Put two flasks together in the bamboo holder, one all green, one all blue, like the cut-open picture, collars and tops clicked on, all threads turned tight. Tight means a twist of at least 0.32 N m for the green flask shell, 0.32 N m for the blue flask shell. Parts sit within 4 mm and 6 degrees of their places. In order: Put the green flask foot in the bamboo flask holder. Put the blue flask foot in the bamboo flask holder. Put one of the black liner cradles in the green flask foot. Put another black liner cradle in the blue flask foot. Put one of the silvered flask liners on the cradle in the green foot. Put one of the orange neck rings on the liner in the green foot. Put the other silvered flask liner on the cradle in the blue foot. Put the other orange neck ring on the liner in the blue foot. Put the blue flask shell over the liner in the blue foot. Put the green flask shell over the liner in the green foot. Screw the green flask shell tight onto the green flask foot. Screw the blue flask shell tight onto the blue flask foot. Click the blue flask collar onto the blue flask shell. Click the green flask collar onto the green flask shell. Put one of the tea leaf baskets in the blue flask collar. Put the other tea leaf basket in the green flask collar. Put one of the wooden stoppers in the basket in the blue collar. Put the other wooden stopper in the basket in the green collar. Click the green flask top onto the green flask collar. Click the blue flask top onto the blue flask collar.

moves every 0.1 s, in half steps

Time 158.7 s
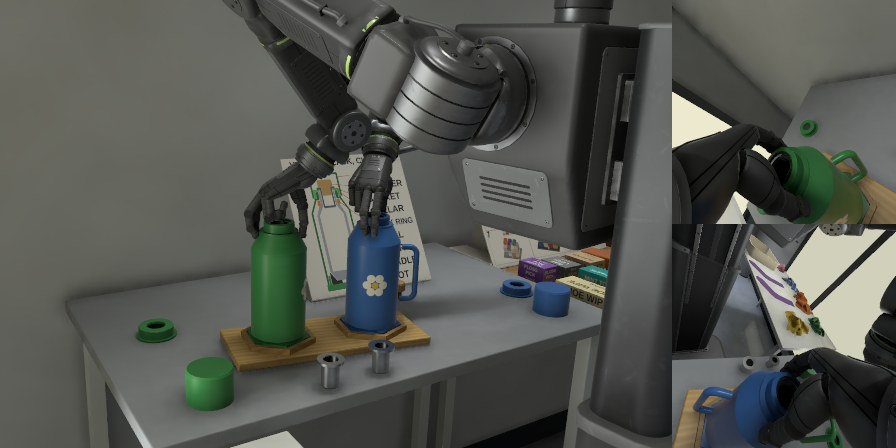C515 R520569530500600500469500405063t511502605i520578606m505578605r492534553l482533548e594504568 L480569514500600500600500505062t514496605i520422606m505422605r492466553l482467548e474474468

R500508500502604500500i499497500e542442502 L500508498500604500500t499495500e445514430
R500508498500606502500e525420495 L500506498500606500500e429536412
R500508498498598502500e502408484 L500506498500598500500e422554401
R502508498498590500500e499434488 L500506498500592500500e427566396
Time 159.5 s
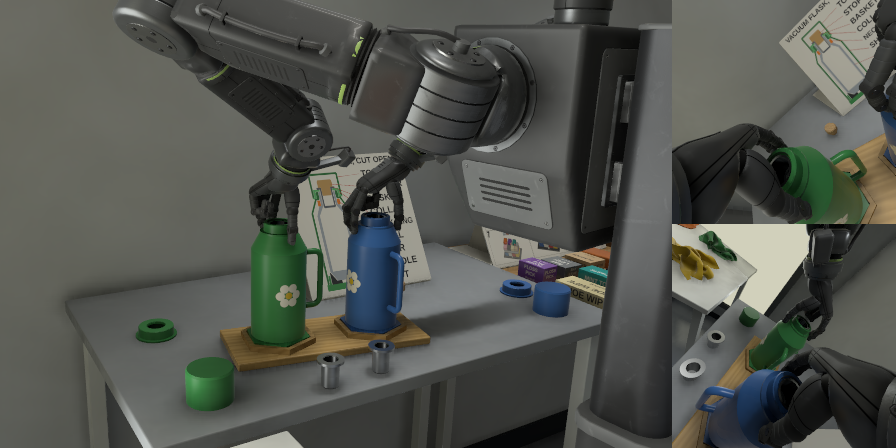C515 R520570529502600500401502485064t511503604i520579605m505580605r492534553l482533548e601495568 L480570514500600499548499412063t513498605i520422606m505422605r492466552l482467547e455488439

R500504502502626504500e456560501 L498506496502624498500e481550417
R498504502502618504500e434540493 L498506498504616498500
R500504502502606504500e415506483 L498506500504604498500e501490488
R500506500502598502500e401472471 L498506502504596500500e496518496
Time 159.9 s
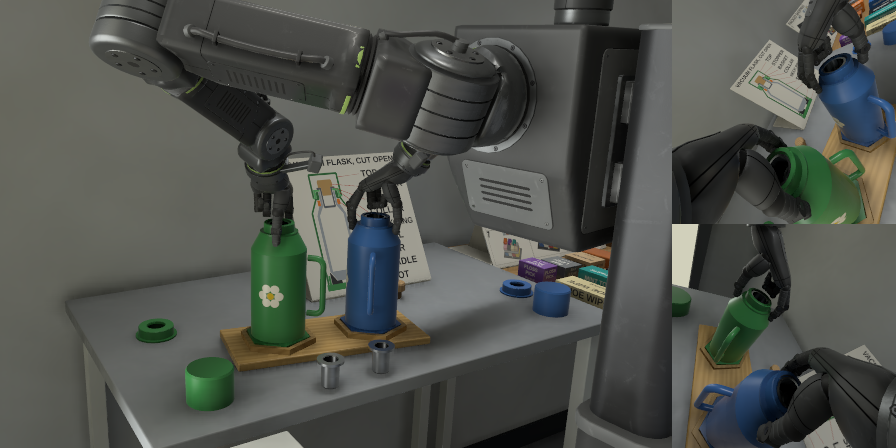C515 R519570529501600499412501548064t513503605i520579605m505579605r492534553l482533548e593502567 L480570513500600498486498401064t513497605i520421605m504421605r492466552l482467547e453491429

R502506500502600500500e384436453 L498506504502596500500e489566493
R502506500502604500500e371406430 L498504502502602498500t498494500l500500501
R502504500502614498500e365388405 L500504498500614496500
R502504502502626498500e369396387 L500504498501626494500
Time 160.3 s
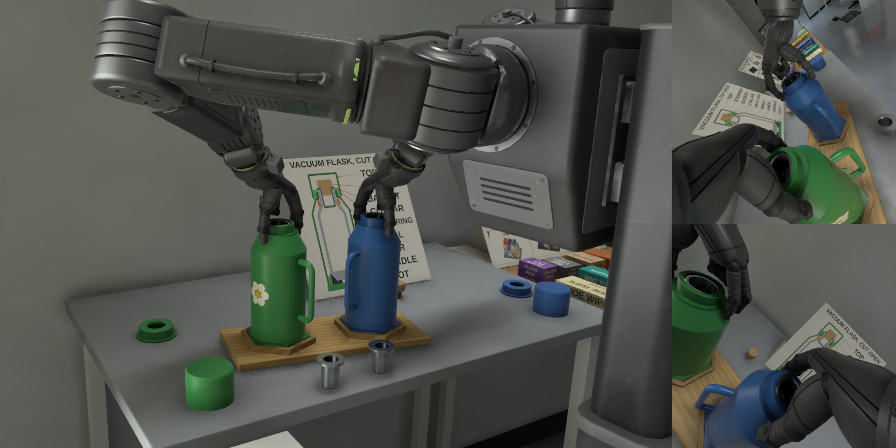C515 R519570529500600499451501587064t513503605i520579605m505579605r492534553l482533548e575489559 L479570514498600499437498423064t514498605i520421606m505422605r492466552l482467548e452501429

R502504502504634498500e384418385 L502506500500636496500
R504504502504640498500e403446393 L504504500500640496500
R504504502504624498500e427468416 L504504500500624496500
R504504500502598500500e450482438 L504504502498598496500e521502585
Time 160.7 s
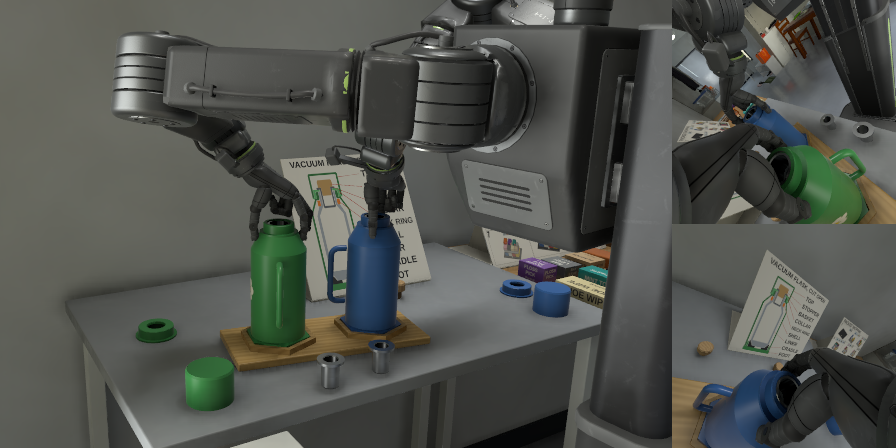C515 R519570529500600500521500598064t514502604i520578605m505578605r492534553l482533548e559478542 L479570513499600500401499485064t513497605i520421605m505421605r492466553l482467548e453507442

R504504500502564500500 L504504502498564498500
hold
hold
hold
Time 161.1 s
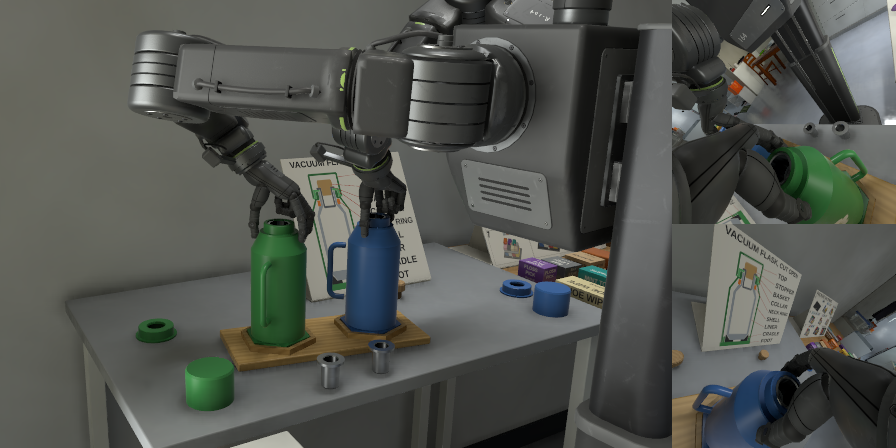C515 R519570529500600500547500589064t514501604i520578606m505578605r492534553l482533548e555477538 L479570514500600500401500512064t513498604i520421606m505422605r492466553l482467548e455506449

hold
hold
R504500500t500506500i500498500m500498500 L504500500500498500500t498496500i500502500m501502500
R504498500500496500500t500501500i500499500m500499500 L504498500500496500500t500499500i500501500m500501500
R504496500500484500500t500499500i500501500m500501500 L502496500500486500500t500501500i500499500m500499500e497492488
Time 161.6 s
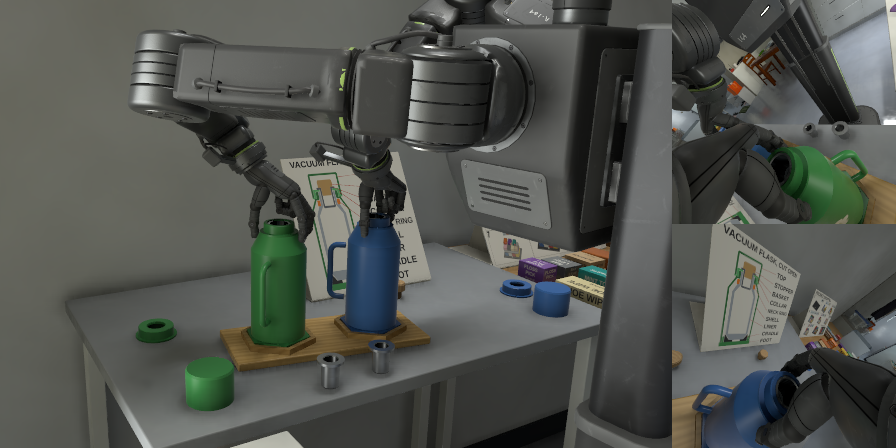C515 R519570529500600500547500588064t514501604i520578605m505578605r492534553l482533548e555476538 L480570514500600500401500511065t513499604i520421605m505422605r492466553l482467548e455506449

R502496498500470500500t500499500i500502500m500502500e509500511 L502496500500470500500t500501500i500498500m500498500
R504496498500436498500t500498500i500503500m500503500e522498522 L502496498500436500500t500502500i500497500m500497500
R502498498500404500500t500498500i500503500m500503500e530480519 L504496498500404500500t500503500i500497500m500497500
R504498498500380500500t499493500i500507500m500507500r500500501 L502496498500380500500t500508500i499495500m500494500r500500501l500500501
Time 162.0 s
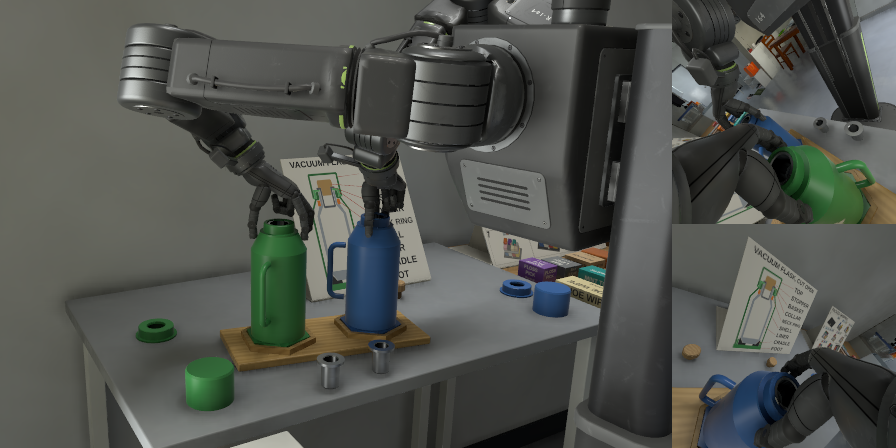C515 R519569530500600500520500598070t514498604i520581605m505581605r492534553l482533548e558475540 L479570514499600500401499483070t513501604i521418605m505418605r492466553l482467548e453504442

R504498496500370500500t499493500l500500501e558476540 L504496498502370500500i499495500r500500502e489464414
R505498494500370500500r500500502e579510573 L504498498502370500500l500500502
R504500498500374500500t500499500l500500501e593530588 L504498500502374500500
R504500500500386500500l501500501e601542589 L506496501504386498500r500501501
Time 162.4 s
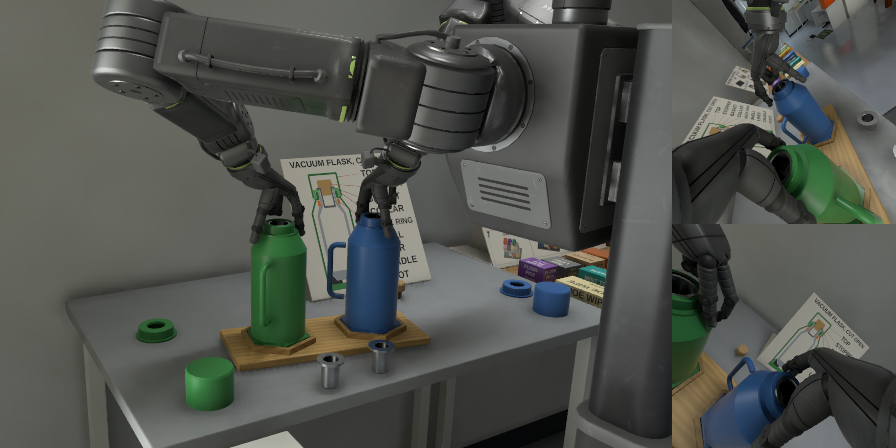C515 R519569529501600500451500587081t513492604i520587605m505586605r492533555l482533549e569474549 L479570514498600498436497423081t513508604i519414605m505414605r492466554l482467550e452496431

R504500500500400502500e602550581 L506496499504400498500e516426500
R504500498500410502500e601558573 L508496497504412496500e503482488
R502498498498408502500e604556563 L508496497502408496500e488546477
R502500500498394500500e605548554 L504496500502392498500
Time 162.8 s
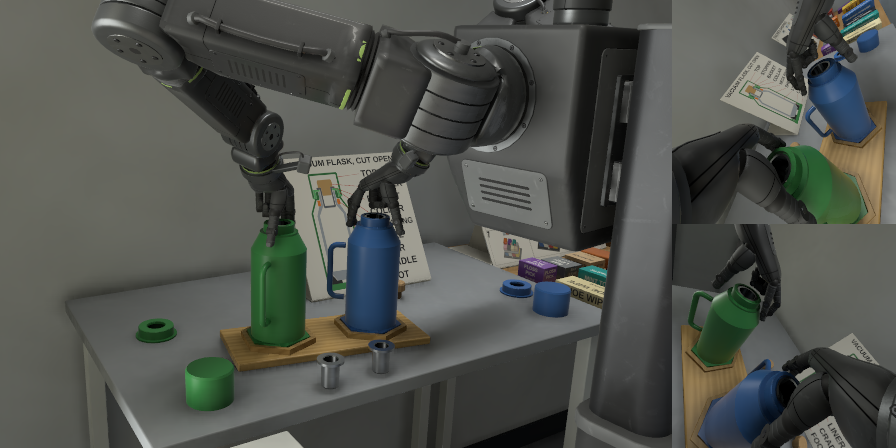C515 R519569529501600500413501549081t513492604i520587605m505586605r492534555l483533550e584482560 L480570513500600498484498401081t513508604i519415606m505414605r492466555l482467550e453490429

R502500502498378500500e596538539 L498496504504376502500
R506502501498368500500e565504517 L497494506506366503500
R504500500496376504500 L500494504506376505500e506520575
R498494504497406506500e472426465 L500494502506402503500
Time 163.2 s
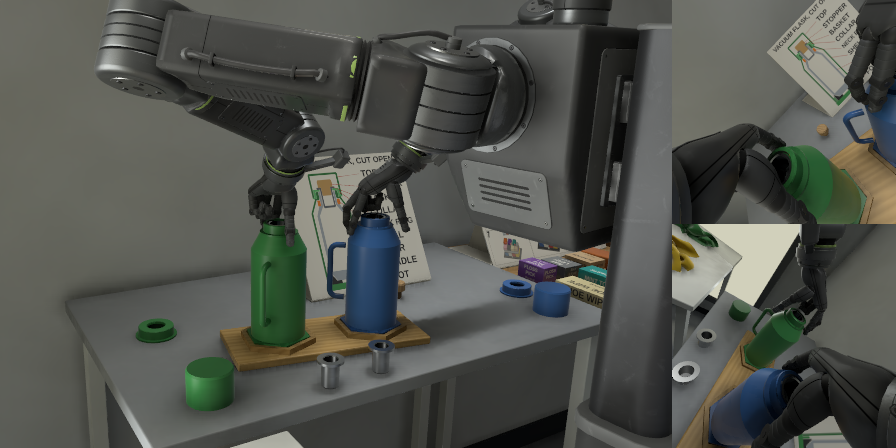C515 R520570529504600501400504491081t513492604i520587605m505587605r492534555l483533550e595483564 L480570513501600498542498409081t513508604i519415606m505414605r492466555l482467550e452498434

R491490507499436508500e484466484 L500496500502430502500
R491492505499454506500e516532516 L500498498500448502500e510490553
R498496502500458504500e537576534 L502500498500456502500e514478554
R502500498498458502500 L504500500500458502500e519470552
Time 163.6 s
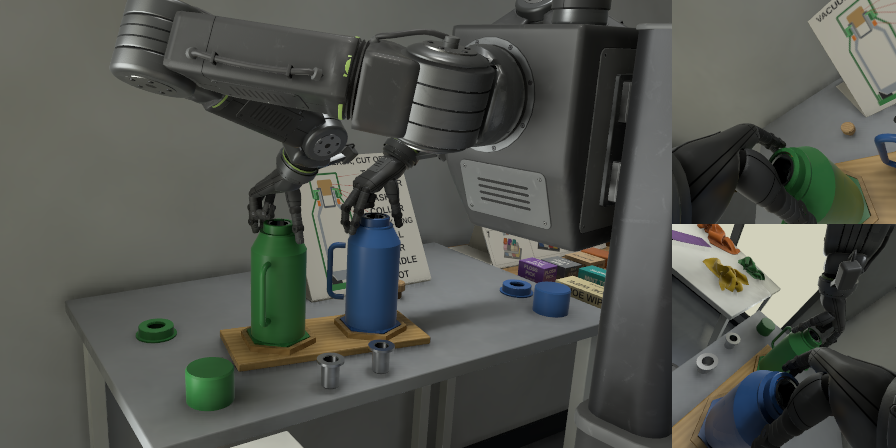C515 R519569529501600501411501454081t513492604i520587605m505587605r492534555l483533550e595482563 L479569514501600500575500434081t513508604i519415606m505414605r492466555l482467550e454497443

R504500498498458502500e535598532 L504498500500458502500e521468552
R504500498500438500500 L502498500498438500500e538448576
R502498498500410500500 L500498498498412500500e565420606
R502498498498400500500 L500498498500402502500e577416611
